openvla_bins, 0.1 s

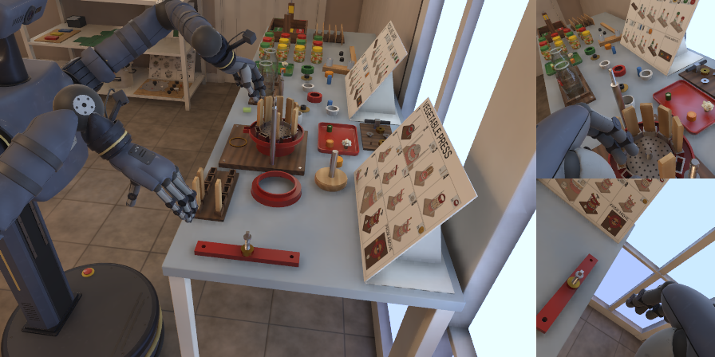R -200 49 746, -4 81 59, 99 11 -8, 96, tips 15 -12 123, 21 106 124, 4 106 125, -13 107 122, -28 104 102. L -30 -234 1119, 37 80 46, -30 58 -76, 19, tips 15 -30 124, 24 -64 126, 6 -64 125, -9 -41 60, -21 -39 55. Base. Camera 689, 4 -81 -59

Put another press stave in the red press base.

128 128 128 128 128 128 255 128 128 128 128 128 128 128 128 128 128 128 128 128 128 128 113 129 121 130 142 145 51 128 128 128 128 128 128 128 128 128 128 128 128 128 128 128 128 128 128
